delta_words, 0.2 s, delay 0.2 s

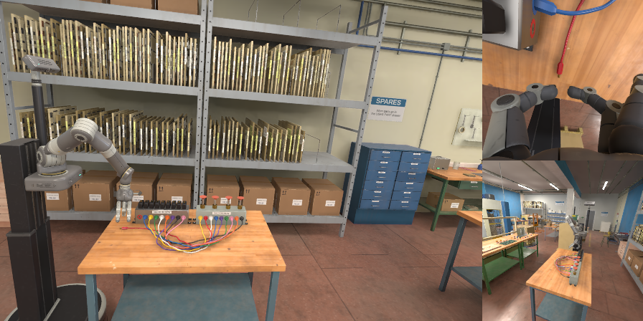R -690 814 1582, -3 100 -7, 35 -5 -94, 16, tips 0 -21 158, 30 124 157, 0 19 160, -30 125 157. Base. Camera 925, 2 24 97, 100 -8 0

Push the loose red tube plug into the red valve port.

R right 13 down 33 away 3 tipaway 0 close 1t500500500i500500500m500500500r500500500 B500500500
